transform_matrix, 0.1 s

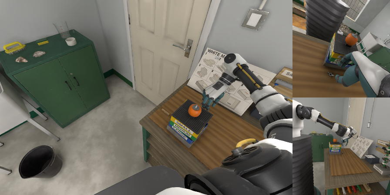R 308 -517 140, -13 3 -99, -1 100 3, 30, tips 15 24 124, 23 70 126, 6 69 125, -10 40 66, -22 39 60. Base. Head -24 49. Camera 62 -39 694, 60 -26 -76, -41 -91 0
matrix: -0.992 -0.013 -0.126 0.308 -0.017 0.999 0.031 -0.517 0.126 0.033 -0.992 0.140; gripper: 0.030; thumb: 0.015 0.024 0.124; index: 0.023 0.070 0.126; middle: 0.006 0.069 0.125; ring: -0.010 0.040 0.066; little: -0.022 0.039 0.060
base: 0.000 0.000 0.000
head: -0.419 0.854

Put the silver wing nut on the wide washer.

matrix: -0.992 -0.015 -0.127 0.307 -0.018 0.999 0.026 -0.513 0.126 0.029 -0.992 0.087; gripper: 0.031; index: 0.023 0.069 0.126; little: -0.021 0.039 0.060
